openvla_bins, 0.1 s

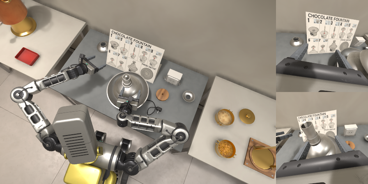R -39 -7 1012, 18 -70 69, 98 19 -6, 84. L -260 -205 1147, 57 -46 68, 76 61 -23, 90. Base. Camera 1263, 1 -36 -93

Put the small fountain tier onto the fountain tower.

144 127 121 125 128 128 194 128 128 128 128 128 128 208 128 128 128
